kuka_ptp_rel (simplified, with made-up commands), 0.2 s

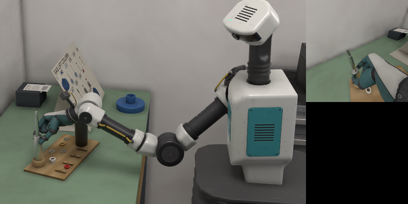R joints 44 -9 80 -11 -64 61, 722 -145 915, 49 51 -71, 72 -69 0, 10, tips 15 29 124, 15 66 124, 6 43 65, -10 40 58, -21 40 53. Torso joints 271. Base. Camera 282 1217 1692, 3 -91 -41, -100 -6 5

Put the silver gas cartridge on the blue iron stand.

PTP_REL {A1 1.47, A2 -0.24, A3 1.32, A4 -0.90, A5 -2.54, A6 0.76}
GRIP(0.0)
